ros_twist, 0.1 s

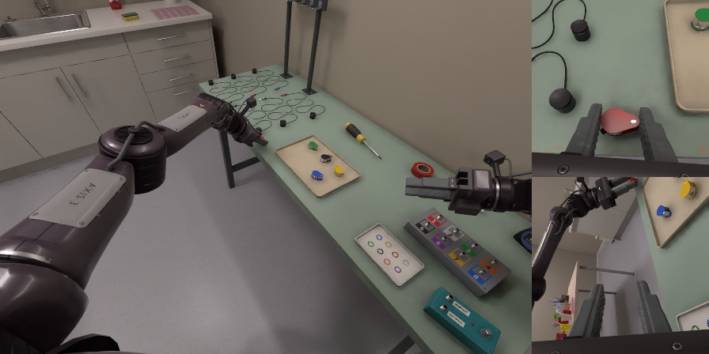R 550 -210 166, 17 94 -31, 29 -34 -89, 32. L 805 205 32, 54 -44 -71, -72 -68 -13, 37. Camera 135 18 571, 66 17 -73, 24 -97 0

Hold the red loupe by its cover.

right_twist: {linear: {x: 0.002, y: 0.035, z: 0.000}, angular: {x: 0.00, y: 0.00, z: 0.00}}
right_gripper: {position: 0.032}
left_twist: {linear: {x: -0.104, y: -0.121, z: 0.100}, angular: {x: -0.08, y: -0.06, z: -0.13}}
left_gripper: {position: 0.032}
